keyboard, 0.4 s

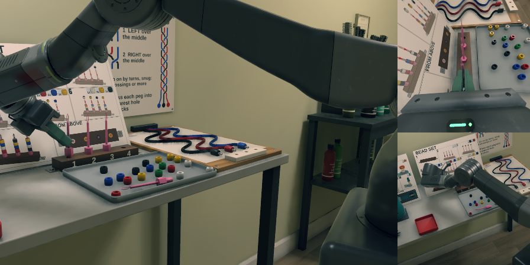R -298 205 858, 47 70 53, 75 0 -66, 4. Camera 272, 1 20 98, 100 -3 0

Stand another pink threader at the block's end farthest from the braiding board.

> f5 z14
